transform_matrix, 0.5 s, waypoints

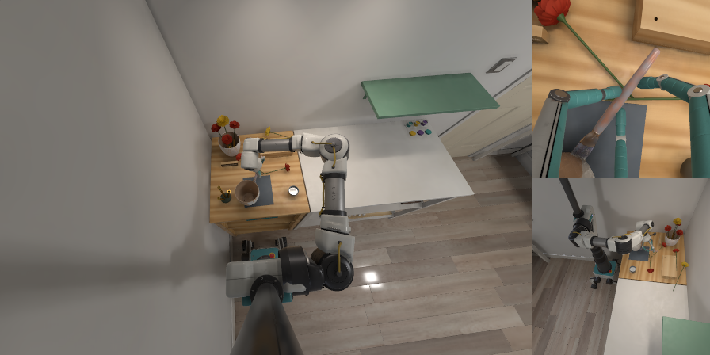R 587 5 893, 38 -11 -92, -33 -94 -3, 30, tips 0 -5 198, 25 15 199, -26 14 200. Base. Camera 71 -9 1854, 42 -3 -91, -8 -100 0
matrix: 0.862 -0.331 0.383 0.587 -0.315 -0.943 -0.106 0.005 0.396 -0.029 -0.918 0.893; gripper: 0.030; thumb: 0.000 -0.005 0.198; index: 0.025 0.015 0.199; middle: -0.026 0.014 0.200
base: 0.000 0.000 0.000

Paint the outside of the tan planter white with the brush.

matrix: 0.819 -0.327 0.472 0.590 -0.291 -0.945 -0.151 0.004 0.495 -0.014 -0.869 0.969; gripper: 0.027; thumb: 0.000 0.012 0.191; index: 0.023 0.001 0.197; middle: -0.025 0.001 0.198
